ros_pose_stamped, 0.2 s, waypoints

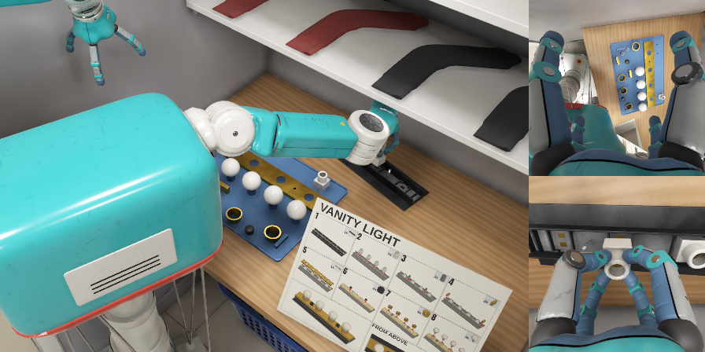R 74 -788 80, -12 7 -99, 80 -58 -14, 21, tips 0 -17 123, 17 0 123, 0 17 123, -17 0 123. L 272 -140 510, 32 -19 -93, 78 -50 37, 126, tips 0 73 123, 73 0 123, 0 -73 123, -73 0 123. Base. Camera -698 70 1157, 58 -36 -73, -51 -86 2
right_pose: {position: {x: 0.0736, y: -0.7881, z: 0.0800}, orientation: {x: -0.888, y: -0.455, z: 0.035, w: 0.058}}
right_gripper: {position: 0.0207}
right_thumb: {thumb_x: 0.0000, thumb_y: -0.0167, thumb_z: 0.1229}
right_index: {index_x: 0.0171, index_y: 0.0000, index_z: 0.1231}
right_middle: {middle_x: 0.0000, middle_y: 0.0174, middle_z: 0.1232}
right_ring: {ring_x: -0.0170, ring_y: 0.0000, ring_z: 0.1234}
left_pose: {position: {x: 0.2723, y: -0.1402, z: 0.5105}, orientation: {x: 0.861, y: 0.472, z: 0.098, w: 0.162}}
left_gripper: {position: 0.1261}
left_thumb: {thumb_x: 0.0000, thumb_y: 0.0727, thumb_z: 0.1231}
left_index: {index_x: 0.0728, index_y: 0.0000, index_z: 0.1231}
left_middle: {middle_x: 0.0000, middle_y: -0.0728, middle_z: 0.1231}
left_ring: {ring_x: -0.0728, ring_y: 0.0000, ring_z: 0.1231}
base: {forward: 0.0000, left: 0.0000, turn_left: 0.000}

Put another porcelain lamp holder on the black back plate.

right_pose: {position: {x: 0.0746, y: -0.7878, z: 0.0769}, orientation: {x: -0.890, y: -0.451, z: 0.040, w: 0.058}}
right_gripper: {position: 0.0059}
right_thumb: {thumb_x: 0.0000, thumb_y: -0.0046, thumb_z: 0.1167}
right_index: {index_x: 0.0001, index_y: 0.0000, index_z: 0.1139}
right_middle: {middle_x: 0.0000, middle_y: 0.0003, middle_z: 0.1140}
right_ring: {ring_x: 0.0012, ring_y: 0.0000, ring_z: 0.1140}
left_pose: {position: {x: 0.2721, y: -0.1401, z: 0.5105}, orientation: {x: 0.861, y: 0.472, z: 0.097, w: 0.161}}
